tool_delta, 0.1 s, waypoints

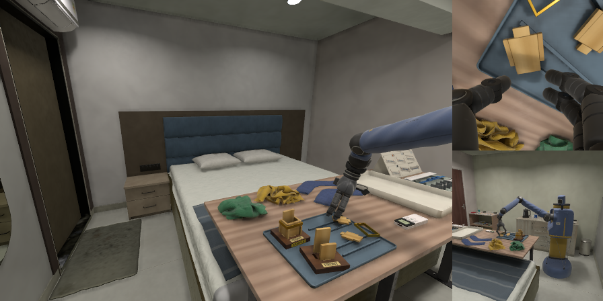R 498 467 772, -26 96 8, -53 -8 -84, 50, tips 0 -37 176, 15 36 178, -15 35 178. Base. Head -32 13. Camera 524, 0 22 98, 100 0 0

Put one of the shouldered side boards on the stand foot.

R501502502501500501499t500500500i500500500m500500500 B500500500 E497501
